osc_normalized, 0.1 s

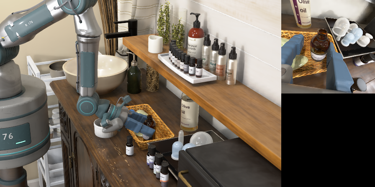R 371 470 56, 36 82 -46, 91 -40 -1, 67. Camera 1745 -136 860, -85 35 -40, 38 92 0

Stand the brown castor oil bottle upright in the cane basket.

[-0.002, -0.005, 0.006, 0.000, 0.000, 0.000, -0.59]
